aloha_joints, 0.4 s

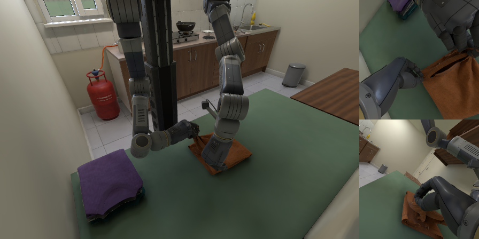R joints 19 5 6 68 74 -108 -112, 349 -109 881, 3 70 -72, 3 72 70, 0, tips 15 45 122, 23 52 124, 5 57 126, -10 43 56, -22 42 51. L joints -30 62 -39 19 40 -73 -51, 505 -113 878, 1 50 -87, 3 87 50, 0, tips 16 -47 124, 21 -61 126, 4 -45 124, -12 -48 122, -27 -50 110. Torso joints 701. Base. Camera 748 -432 1354, -66 43 -61, 56 83 -2
[-0.530, 1.076, -0.673, 0.338, 0.695, -1.271, -0.888, 0.00, 0.016, -0.047, 0.124, 0.021, -0.061, 0.126, 0.004, -0.045, 0.124, -0.012, -0.048, 0.122, -0.027, -0.050, 0.110, 0.339, 0.088, 0.100, 1.182, 1.284, -1.892, -1.950, 0.00, 0.015, 0.045, 0.122, 0.023, 0.052, 0.124, 0.005, 0.057, 0.126, -0.010, 0.043, 0.056, -0.022, 0.042, 0.051, 0.701, 0.000, 0.000, 0.000]

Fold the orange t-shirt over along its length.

[-0.520, 1.074, -0.686, 0.359, 0.702, -1.284, -0.880, 0.00, 0.017, -0.068, 0.114, 0.020, -0.048, 0.121, 0.005, -0.041, 0.122, -0.012, -0.048, 0.122, -0.027, -0.050, 0.110, 0.353, 0.086, 0.084, 1.194, 1.289, -1.894, -1.939, 0.00, 0.017, 0.059, 0.115, 0.021, 0.046, 0.121, 0.005, 0.046, 0.120, -0.010, 0.043, 0.056, -0.021, 0.041, 0.051, 0.690, 0.000, 0.000, 0.000]
